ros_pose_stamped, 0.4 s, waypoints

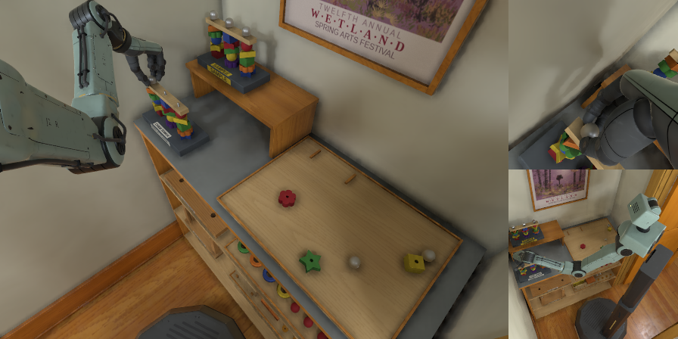R 671 350 177, 3 0 -100, 99 -13 3, 19, tips 20 37 149, 31 75 150, 8 75 149, -14 52 67. Base. Camera 55 -283 678, 59 25 -76, 39 -92 0
pose: {position: {x: 0.6714, y: 0.3498, z: 0.1775}, orientation: {x: 0.751, y: 0.661, z: 0.010, w: 0.010}}
gripper: {position: 0.0191}
thumb: {thumb_x: 0.0197, thumb_y: 0.0370, thumb_z: 0.1485}
index: {index_x: 0.0310, index_y: 0.0752, index_z: 0.1498}
middle: {middle_x: 0.0080, middle_y: 0.0753, middle_z: 0.1495}
ring: {ring_x: -0.0136, ring_y: 0.0516, ring_z: 0.0671}
base: {forward: 0.0000, left: 0.0000, turn_left: 0.000}

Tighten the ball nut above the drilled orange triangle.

pose: {position: {x: 0.6707, y: 0.3496, z: 0.1778}, orientation: {x: 0.648, y: 0.762, z: 0.010, w: 0.009}}
gripper: {position: 0.0226}
thumb: {thumb_x: 0.0199, thumb_y: 0.0347, thumb_z: 0.1486}
index: {index_x: 0.0311, index_y: 0.0771, index_z: 0.1495}
middle: {middle_x: 0.0080, middle_y: 0.0763, middle_z: 0.1495}
ring: {ring_x: -0.0135, ring_y: 0.0516, ring_z: 0.0670}
base: {forward: 0.0002, left: 0.0000, turn_left: 0.000}
